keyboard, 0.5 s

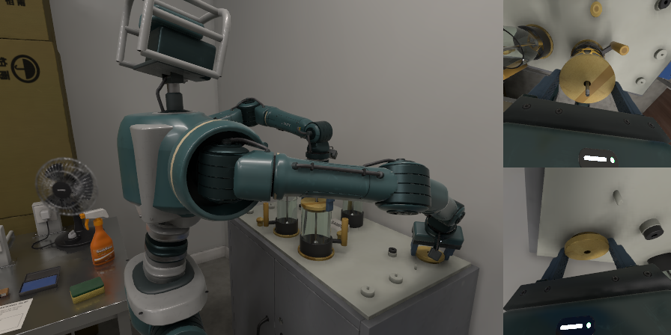R 508 457 781, 20 85 50, -94 1 35, 73. L 187 311 837, 0 100 0, 53 0 -85, 93. Base. Camera 487, -1 23 97, 100 2 0

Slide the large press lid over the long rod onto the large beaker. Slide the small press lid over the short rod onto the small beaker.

R> x10 L> z10
